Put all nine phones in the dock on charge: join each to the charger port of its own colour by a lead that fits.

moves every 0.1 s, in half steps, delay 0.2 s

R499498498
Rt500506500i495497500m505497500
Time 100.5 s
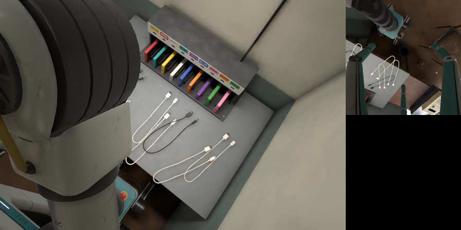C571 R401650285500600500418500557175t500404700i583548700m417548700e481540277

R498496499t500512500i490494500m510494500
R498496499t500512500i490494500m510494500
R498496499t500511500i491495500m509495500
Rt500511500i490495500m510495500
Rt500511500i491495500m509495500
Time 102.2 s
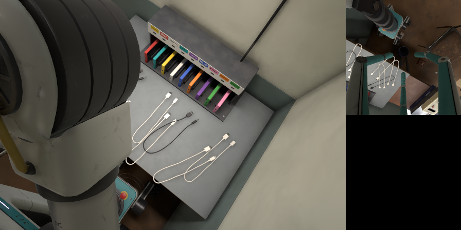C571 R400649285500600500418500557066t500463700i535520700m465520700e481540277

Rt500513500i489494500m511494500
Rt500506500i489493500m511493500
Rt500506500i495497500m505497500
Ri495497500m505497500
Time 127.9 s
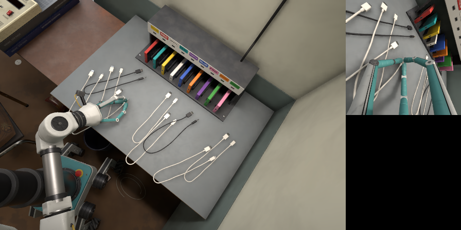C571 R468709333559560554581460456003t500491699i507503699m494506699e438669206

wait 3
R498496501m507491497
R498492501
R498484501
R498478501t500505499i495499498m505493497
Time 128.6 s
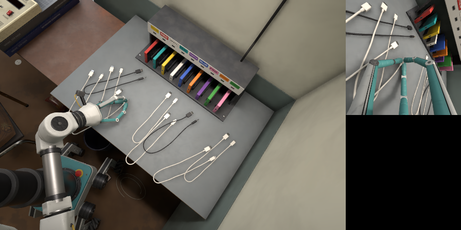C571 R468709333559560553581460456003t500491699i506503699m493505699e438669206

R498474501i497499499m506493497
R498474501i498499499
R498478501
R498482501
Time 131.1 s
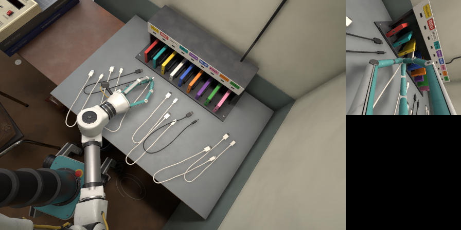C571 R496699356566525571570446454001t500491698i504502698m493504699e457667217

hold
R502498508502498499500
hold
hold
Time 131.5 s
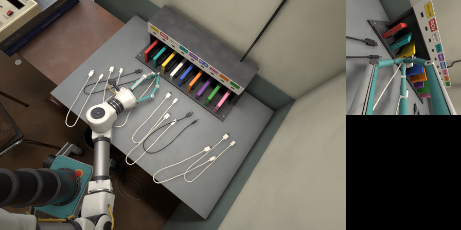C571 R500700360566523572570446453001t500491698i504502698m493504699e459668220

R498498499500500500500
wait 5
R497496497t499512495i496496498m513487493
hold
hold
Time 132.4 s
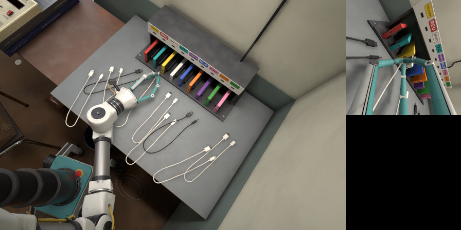C571 R500700360565523572570446454001t500491698i504502698m493504699e459667220

hold
R501496502502502499500
R504496505502504501500
R504498507502506501500
R504498507502506501500
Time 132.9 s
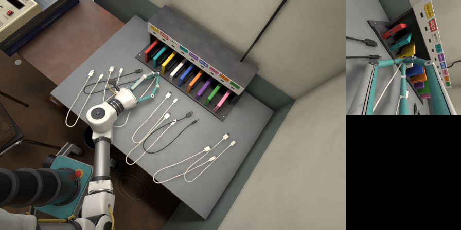C571 R500700360566522572570446453002t500491698i505502698m493504699e458668221

R504496507502504501500
R504496507
R504498505
R503498503t499512496i497497499
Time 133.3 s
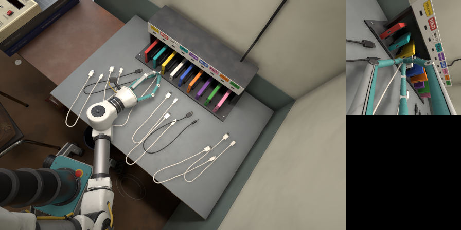C571 R501700361567522571569447451002t500491698i505502698m493504699e457668222

R503500503
hold
R503500503
hold
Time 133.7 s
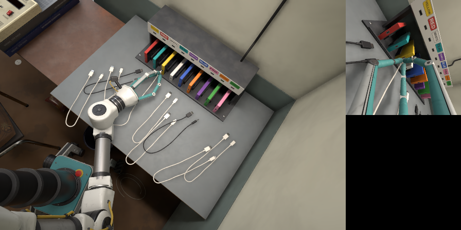C571 R502700362567522570569448450002t500491698i505502698m493504699e458668223

R502496501498500501500
R501496502497500503500
R501496504495500504500
R501496504493500506500
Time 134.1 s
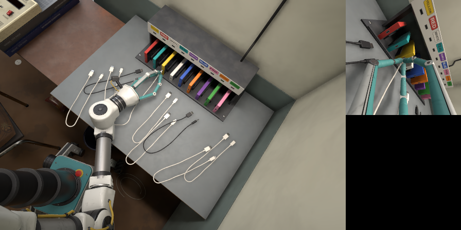C571 R502700363567522570569448450002t500491698i505502698m493504699e458668224

R501494504492502507500
R501492504490502507500t499513496i495496498m514486492
R502492506490500507500t499514495i493495497m516485491
R504492507492500507500t499516494i491494496m518483490
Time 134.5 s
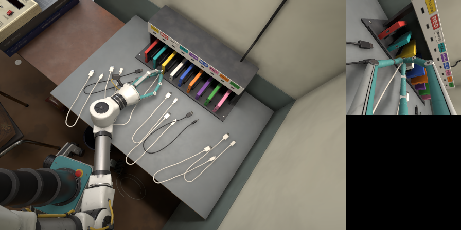C571 R503700363567527569571448452002t500491698i505502698m493504699e457669225

R507490508492500507500t499517493i490493495m518483489
R507490510492500507500t499515494i491493496
R508490512491500505500t499515494m518484490
R508492514493500504500
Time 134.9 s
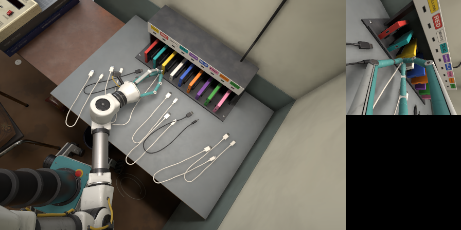C571 R503700363566533568573449455001t500491698i504502697m493503699e458669225

hold
R508496512t499515494i493495497
Rt499515495i493495498
Rt499515495
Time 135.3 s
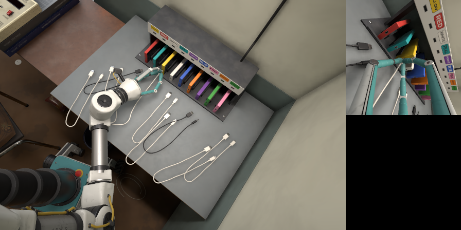C571 R504699364565538566574449457001t500491698i503501697m492503699e459669227

Rt499515495i494495498
Rt499515494
Rt499516494
Rt499516494
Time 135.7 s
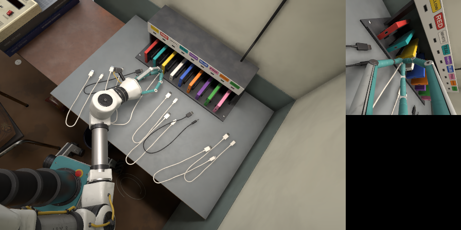C571 R504699364565538566574449457001t500491698i504501698m492503699e459669227

Rt499515494
Rt499515494
R504498505t499515495i495495498m517485491
R501498502t499513496i496496499m516486492
R498498499t499513496i497497499m515486492
R496496495t499512496i498497499m514487493
R494496493t499512496
Rt499512496m513488493
Rt499508498i500499500m509492496
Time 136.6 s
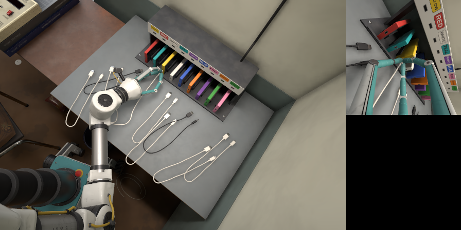C571 R504699364565538566574449457002t500491698i504501698m492503699e458669226

Rt499508498i501500500
R495498497m510492495
Rt499509497i499500500
hold
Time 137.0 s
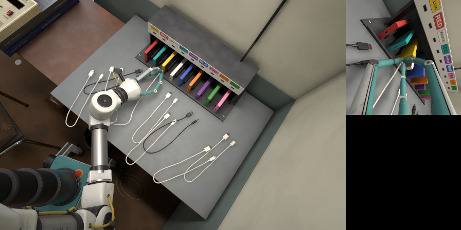C571 R503699364565538566574449457003t500491699i505502698m493504699e458669226

hold
Rt500504499i500499500m505495498
R498498499t500499500i500499500m500499500
Ri501500500m499500500
Rt500498500i502501500m499501500
R498498501t500498500i503502500m498501500
Rt500497500i503502500m498501500
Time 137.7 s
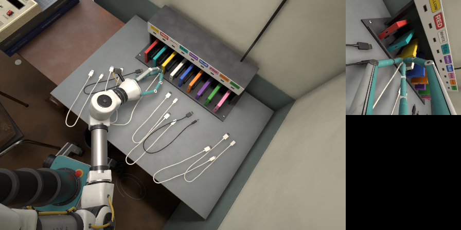C571 R503700364565538566574449457006t500489699i507502699m491505700e458669226

Rt500495500i506504500m495502499
Rt500497500i505504500
Ri504503501m497502500
hold
hold
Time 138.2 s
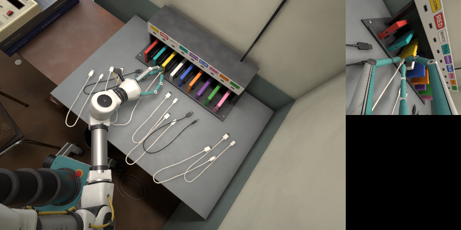C571 R503700364565538566574449457017t500484699i513507699m486507699e458669226

Ri500501500
R497496497
R496494495e509496495
R493490490e509494489
R487486483
R480480475
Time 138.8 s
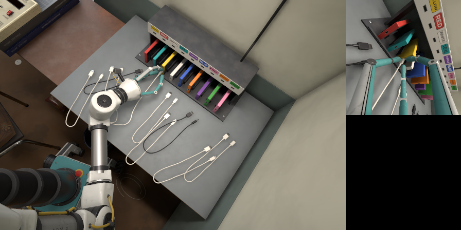C571 R503699363565538566574449457019t500484699i514508700m486508699e459668226

R473474466
R468472470499504502500
R463474480497510505500
R454478493495518512500e454520528
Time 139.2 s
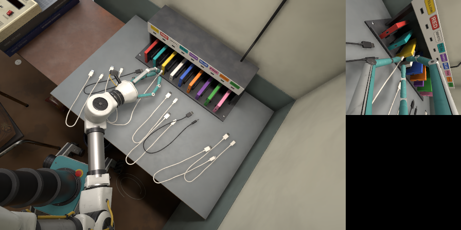C571 R499696359565538566574449457019t500484699i514508700m486508699e457668222

R438480502491528517500e430530558
R426484505488536522500e409532579
R416488506487538527500e394530594
R414494506487540527500e388522600
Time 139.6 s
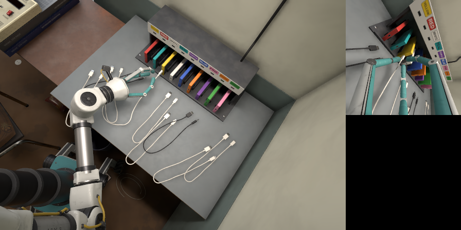C571 R492694358569546556572453449019t500484699i514508700m486508699e448672229

R416502506487540527500e388514602
R422508504486538525500e400504592
R434516503490532522500e420498574
R449518503492522515500
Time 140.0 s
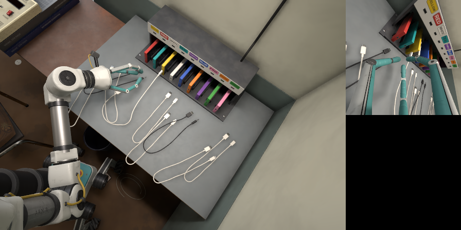C571 R479695358571559537566460437019t500484699i514508700m486508699e430675244

R466518499
R481514499
R489508499501502502500
hold
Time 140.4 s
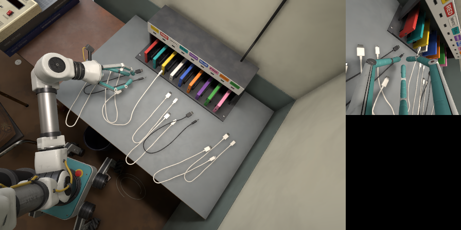C571 R473698358570565528563462432019t500484699i514508700m486508699e424675250

hold
hold
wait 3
R509500503t500501500i498498499m502499499
R519504509t500502500i496498499m504498499
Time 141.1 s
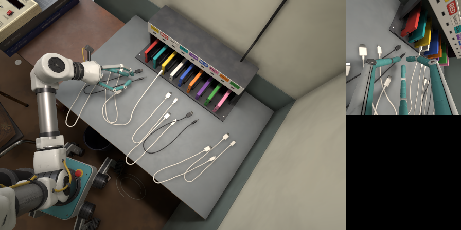C571 R472699358570565528563462432019t500484699i514508700m486508699e423675251

R533510513t500501500i499499500m501499500
R541518517t500502499i498499499m502498499
R542526517t500500501i501500501m500500501
R536534516t500502500i498499500m502499500
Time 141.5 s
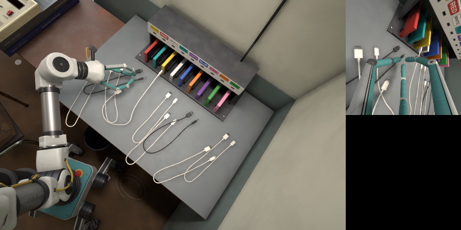C571 R477701359570565528562462432014t500486699i511507699m488507699e425674252

R526534511i498499500m502499500
R512532507500500500500t500499500i501501500m499501500e516500504
R504524501t500499500
R500518500
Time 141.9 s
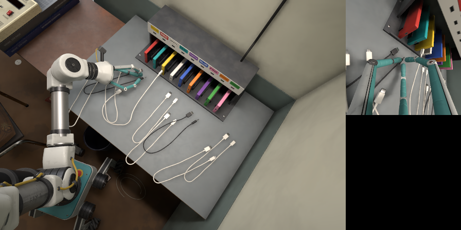C571 R482706362570566528562462431011t500487699i510506699m490506699e428674253

hold
hold
hold
Rt500501501i498499500m501498500
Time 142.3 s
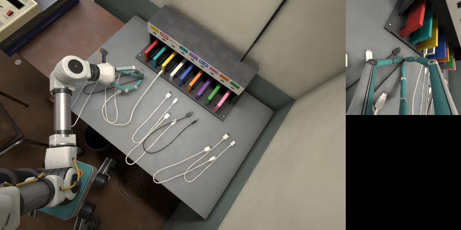C571 R482709362570565528562462431014t500488699i512507699m488508699e429674253

R497502497t500503501i496498500m503497500
Rt500499500i500499500m499500500
Rt500502499i497498499m503498499
hold
R497502497
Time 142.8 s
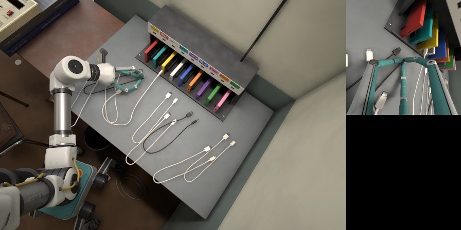C571 R482709362570565528562463431010t500490699i510506699m490507699e429674253

hold
hold
hold
hold
hold
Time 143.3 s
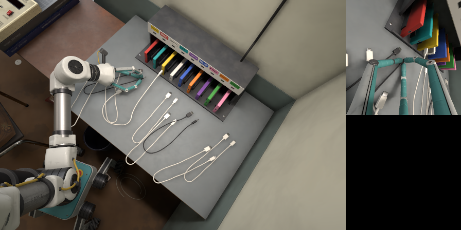C571 R482709362570565528562463431007t500491698i508504698m491507699e429674253

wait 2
R497496497
R497492497
R498484499
R498478499
R498474501
R498474499
R498476499
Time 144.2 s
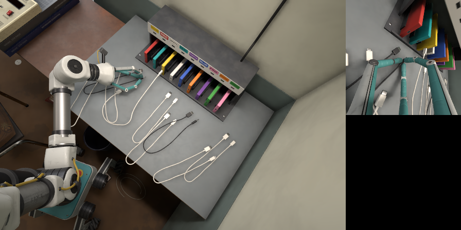C571 R482707362570566528562462432007t500490699i508504698m491506699e428674253

R498482499
R498488499
hold
hold
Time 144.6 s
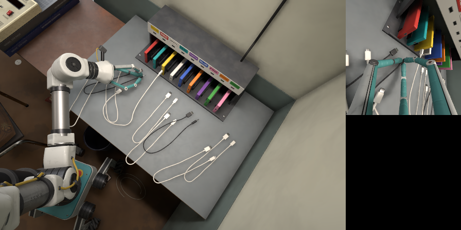C571 R482704362570566528562462432007t500490699i508504698m491506699e428674253

hold
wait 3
R498484492500498500500
R501470483500494500500
R512458463500486500500m501497500e528504454
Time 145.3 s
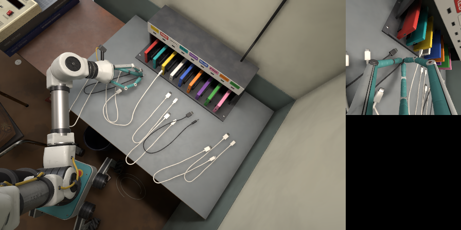C571 R482704362570566528562462432007t500490699i508504698m491506699e428674254

R528456446500476500500
R545462433500468500500
R556470429499464498500
R567480430499464498500m503498499e590484380
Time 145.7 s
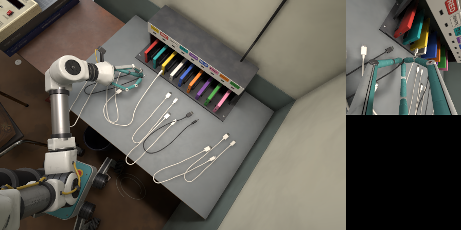C571 R483699358568566532567463436007t500490699i508504698m490506699e431675248

R571490435499464498500e598472379
R578502446500464500500
R580512462500462500500
R574520491500462500500
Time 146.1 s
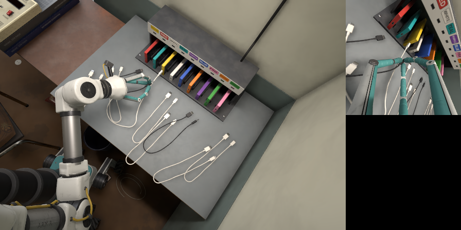C571 R494696346560566546579462452007t500490699i508504698m490505699e447672224

R564526519500464500500
R545526539500474500500e570472496
R528520546500484500500
R513512538
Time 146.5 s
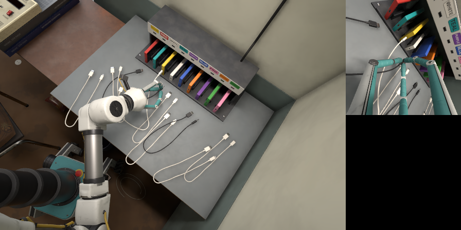C571 R505699346549566557587462469007t500490699i508504698m490506699e461665216

R505506526
hold
hold
hold
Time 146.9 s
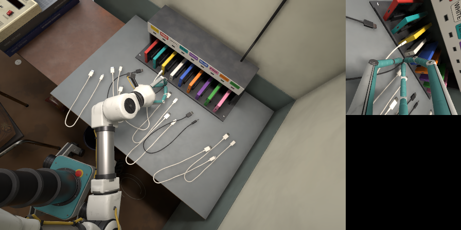C571 R508702352546566559589462473007t500490699i508504698m490506699e464665220

R498496501
hold
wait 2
R501496502500498500500t500501500m503499499
R504496507500496500500
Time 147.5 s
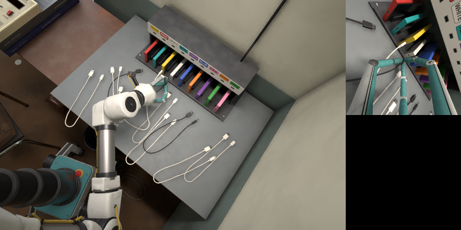C571 R508702352546566559589462473007t500490699i508504698m490506699e464665220

R507496510500494500500
R508496512t500502500i499499500m503498499
R507498510500496500500
R506498507
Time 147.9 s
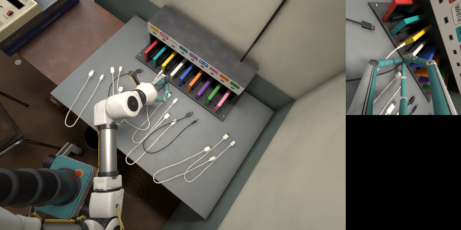C571 R510702354545566560589462475006t500490699i507504698m491506699e466664221

R504500505t500503499i499500500m503497499
R504498505
hold
R501496504
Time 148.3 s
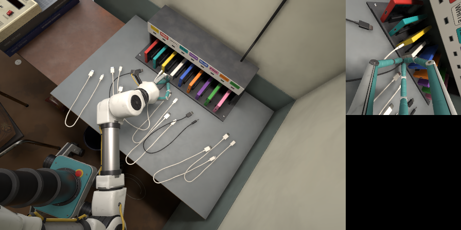C571 R511702355544566561590462476005t500491699i506504698m492506699e467664222

hold
hold
hold
hold
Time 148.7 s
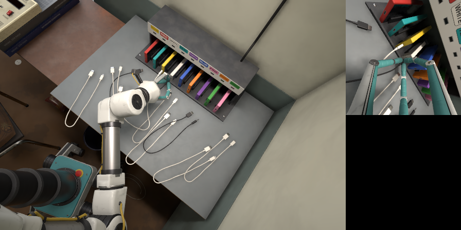C571 R511702355544566561590462476005t500491699i506504698m491506699e467664222

hold
Rt500501500m501498500
Rt500501500m500500501
Rt500499500i501501500m499501500
Rt500498500i502501500m499501499
Rt500497500i503502500m498501499
Rt500497500i503502500m497501500
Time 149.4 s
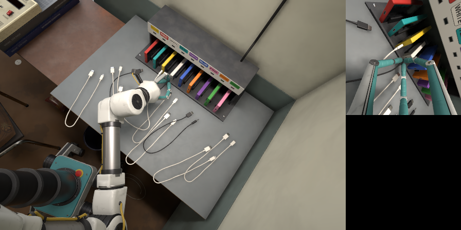C571 R511702355544566561590462476007t500490699i506504698m490507700e467664222

Rt500496500i504502500m497501500
Ri504502501
Rt500498500i504502501m498501500
hold
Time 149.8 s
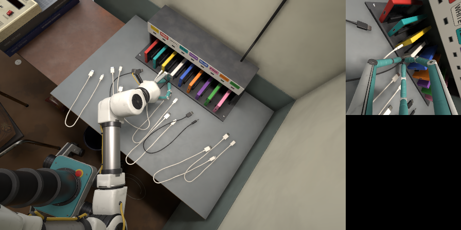C571 R511702355544566561590462476014t500486699i510506698m488508699e467664222

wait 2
R495498497503500497500
R491500492508500493500
R488506487519502486500
R486510479529502479500e423520450
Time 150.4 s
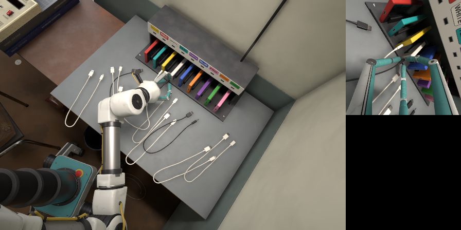C571 R511702355544565561589462476019t500484699i514508699m486509699e466665221

R483516476536504475500e389528447
R480518475540504472500
R479520477538502472500
R478520481533502476500
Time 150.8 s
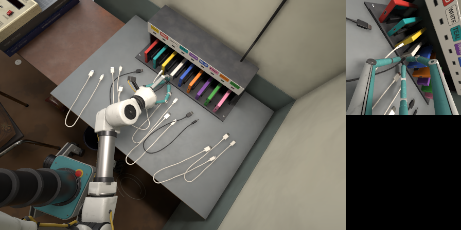C571 R510703353552550569584457468019t500484699i514508699m486509699e451669214

R479520485525500480500
R482518489
R487514491508498491500
hold
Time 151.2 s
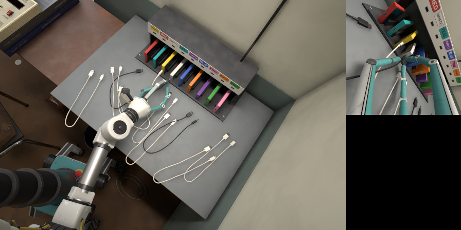C571 R509703351558532575578453459019t500484699i514508699m486509699e430672216

hold
R498498501502500499500
hold
hold
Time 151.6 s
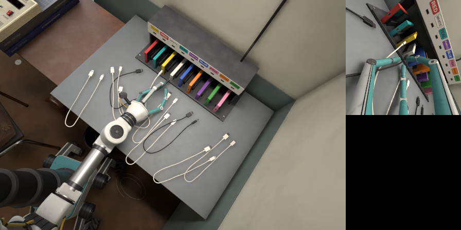C571 R507705350558527576577452458019t500484699i514508699m486509699e417673220

hold
hold
R499498502
R497496505t500505498i494497498m505496498
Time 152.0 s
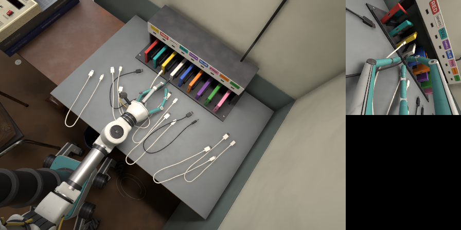C571 R507705350558527577577452458019t500484699i514508699m486509699e416673221

R498496507t500501500i500499500m501499500
Rt500505499i494496498m506496498
Rt500498501i503501501m498501501
R499498502
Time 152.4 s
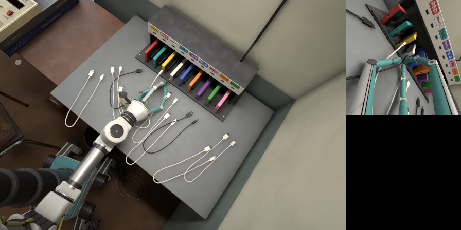C571 R507705351558527577577452458014t500486699i511506698m488507698e416673221

R498498501t500500501i501501502m499501502
Rt500504501i497499501m503498501
Rt500505500i496498500m504498500
Rt500505500i495497500m505497500
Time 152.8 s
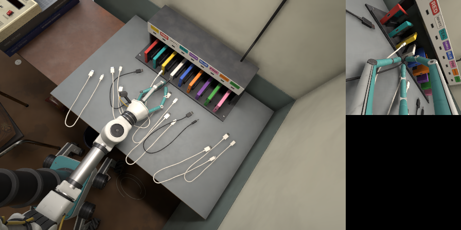C571 R507705352558527577577452458012t500488700i511506700m489506700e417673222

Rt500506500i495497500m505497500
Rt500505500i495497500
Rt500506500i500500499m505497500
Rt500507499m506497499
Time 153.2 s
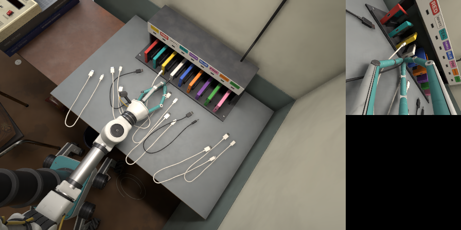C571 R507705352558527577577452458002t500493700i507504700m494504700e417673222

Rt500508499m506496499
Rt500507497i494496498m508494497
Rt500510495i489494496m512491494
R504494505
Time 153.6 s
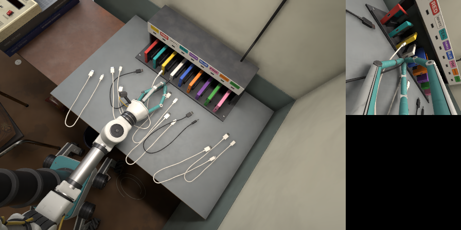C571 R507705351558527577577452458001t500495701i507504699m494505701e417673221

R509492508t500511496i491495497
R512492511501500498500
R512492511
R510494512
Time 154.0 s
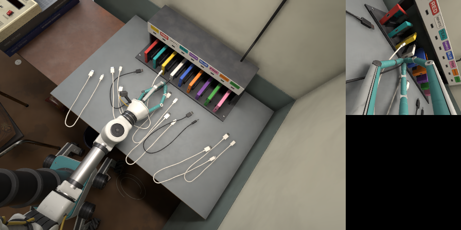C571 R508704352558527577577452458000t500495700i506503699m494505700e418674222

R508494514e517504509
R511494516e521504508
R511494516e523502508
R510494514e521502508
